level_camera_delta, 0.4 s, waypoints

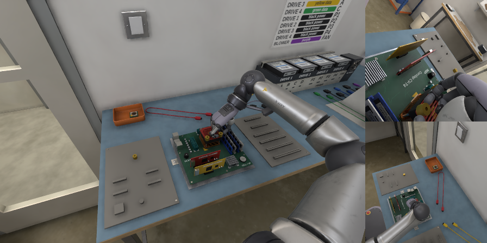R 128 417 389, 0 100 0, -89 0 -45, 11, tips 14 22 90, 15 55 92, 6 38 54, -8 35 48. Base. Head -30 42. Camera 475, 0 67 74, 100 0 0

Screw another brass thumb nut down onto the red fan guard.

R498500498500385500501t500500500i500502500m500499508r500498506 B501501500 E499500
